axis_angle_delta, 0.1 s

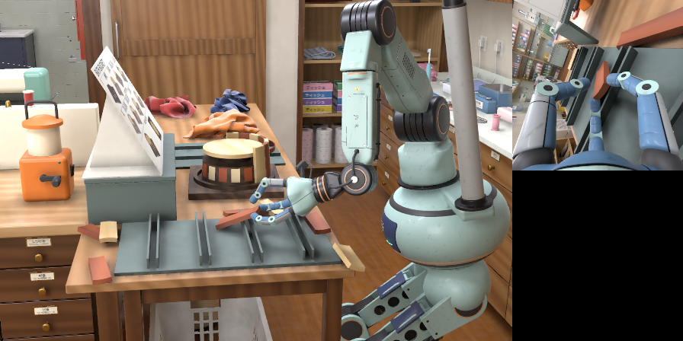R 403 237 69, 88 -29 -37, -37 5 -93, 32, tips 0 -21 143, 24 10 145, -24 9 145. Base. Camera 464 1737 633, -4 -95 -30, -100 4 0

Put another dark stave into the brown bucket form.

position: 0.3 -0.2 0.6; rotation: 0.23 0.97 0.00 3.5; gripper: 1.7; thumb: 0.0 -0.1 0.0; index: -1.1 -0.2 -0.4; middle: 1.1 -0.2 -0.4
base: 0.0 0.0 0.0
